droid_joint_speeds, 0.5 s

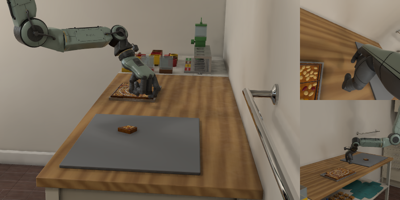R joints -23 8 83 -35 -79 75, 576 96 42, 0 1 -100, 66 -75 -1, 29, tips 22 23 129, 22 89 131, 8 52 89, -13 48 79. Torso joints 809. Base. Camera 331 -1643 513, 15 95 -26, 99 -15 1

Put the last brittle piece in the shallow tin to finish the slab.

[0.39, -0.01, 0.01, -0.03, -0.45, 0.61, 0.75, 0.000, 0.000, 0.000, 0.000, 0.000, 0.000, 0.000, 0.000, 0.000, 0.000, 0.000, 0.000, 0.000, 0.000, 0.000, 0.000]
